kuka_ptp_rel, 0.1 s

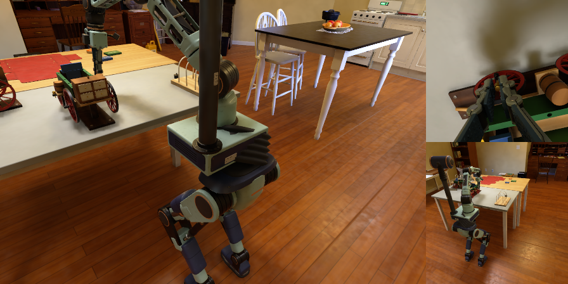R joints -25 42 -18 68 21 71 -85, 613 194 942, 0 14 -99, -100 1 0, 10. Torso joints 271. Base. Camera -563 545 1320, 63 -56 -54, -65 -76 3

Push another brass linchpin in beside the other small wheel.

PTP_REL {A1 0.03, A2 0.19, A3 0.09, A4 0.28, A5 0.04, A6 -0.48, A7 -0.10}
GRIP(0.3)
